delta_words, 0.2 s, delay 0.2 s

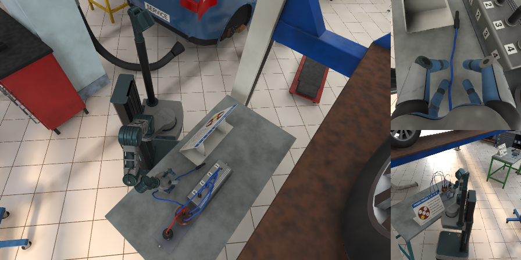R -81 1311 419, 54 77 34, -3 42 -91, 52, tips 0 -34 158, 34 0 158, 0 37 158, -37 0 158. Base. Camera 1363, 4 86 52, 100 -4 0

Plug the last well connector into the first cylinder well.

R right 40 up 29 away 27 tipnear 10 ccw 16 tipright 10 close 3t500500500i500500500m500497500r503500499 B500500500
